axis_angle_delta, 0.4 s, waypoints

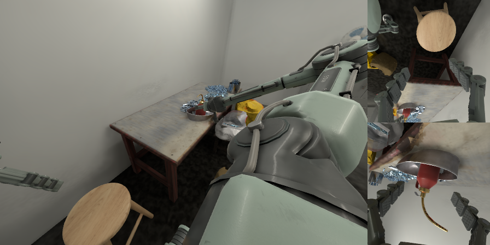R 409 -750 673, 56 -66 -50, 77 64 0, 105. L 501 -17 745, 15 -31 -94, 90 44 0, 90. Camera 118 -74 1021, 47 -70 -54, -83 -56 0

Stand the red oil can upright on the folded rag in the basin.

right position: -1.9 2.2 1.7; rotation: 0.71 0.70 -0.04 0.2
left position: 0.0 0.0 0.0; rotation: -0.96 -0.29 -0.03 0.6
